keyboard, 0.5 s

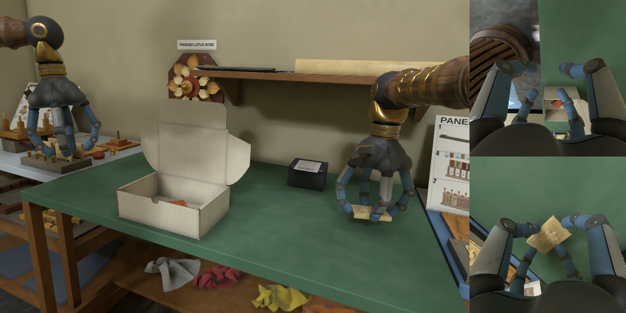R 345 300 644, 0 100 1, 13 -1 99, 51, tips 0 -34 178, 50 0 178, 0 37 179, -50 -1 178. L -432 204 742, 13 99 -6, -37 10 92, 68, tips 0 44 179, 43 0 179, 0 -44 179, -43 0 178. Base. Camera 360, 1 27 96, 100 -4 0

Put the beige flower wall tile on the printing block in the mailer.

R> a108 r28 s44 q15 x15 thumb 0 0 1 middle 1 0 0 L> x1
